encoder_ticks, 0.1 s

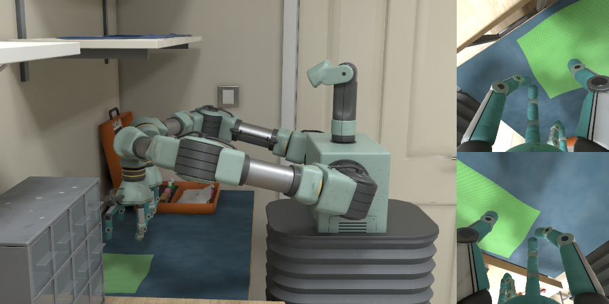R joints 104 17 -98 77 -111 108 26, 561 -68 125, 0 0 -100, -100 2 0, 47, tips 0 -71 147, 10 6 147, -10 5 146. L joints 108 18 -104 78 -105 103 24, 564 88 126, 0 0 -100, 100 -1 0, 47, tips 0 70 147, 10 -6 147, -10 -5 147. Torso joints 312. Base. Camera 315 1476 643, 1 -98 -21, -100 -1 0
3234,2237,932,2928,785,3280,2346,47,0,-71,147,10,6,147,-10,5,146,3271,2258,865,2934,858,3225,2317,47,0,70,147,10,-6,147,-10,-5,147,312,0,0,2048

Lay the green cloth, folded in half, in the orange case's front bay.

3219,2202,922,2846,785,3272,2309,47,0,-70,147,10,6,147,-10,5,146,3255,2240,851,2858,860,3220,2254,47,0,71,147,10,-6,147,-10,-5,147,312,0,0,2048
